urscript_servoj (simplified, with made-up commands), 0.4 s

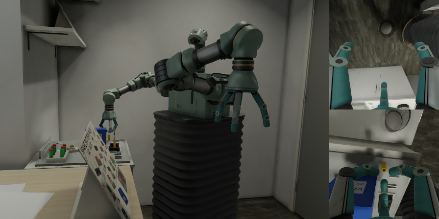R joints 73 110 -97 100 -111 78 16, 196 -646 67, 0 0 -100, -67 74 0, 24, tips 0 -20 132, 18 10 133, -17 10 132. L joints 99 1 65 106 17 144 101, 330 500 334, 0 0 -100, 0 -100 0, 142, tips 0 82 147, 71 -41 147, -71 -41 147. Torso joints 320. Base. Camera 971 996 470, -59 -79 -13, -80 60 3
right: servoj([1.2705, 1.9114, -1.7016, 1.7526, -1.9300, 1.3533, 0.2824])
right: rq_move(211)
right: set_thumb([0.000, -0.020, 0.132])
right: set_index([0.018, 0.010, 0.133])
right: set_middle([-0.017, 0.010, 0.132])
left: servoj([1.7302, 0.0250, 1.1373, 1.8482, 0.2968, 2.5047, 1.7641])
left: rq_move(0)
left: set_thumb([0.000, 0.082, 0.147])
left: set_index([0.071, -0.041, 0.147])
left: set_middle([-0.071, -0.041, 0.147])
set_torso([0.320])
set_base([0.000, 0.000, 0.0000])

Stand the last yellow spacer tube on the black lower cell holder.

right: servoj([1.2736, 1.8873, -1.7591, 1.7368, -1.9166, 1.2878, 0.3044])
right: set_middle([-0.017, 0.011, 0.132])
left: servoj([1.7298, 0.0241, 1.1372, 1.8482, 0.2966, 2.5049, 1.7645])
set_base([0.000, 0.000, 0.0002])
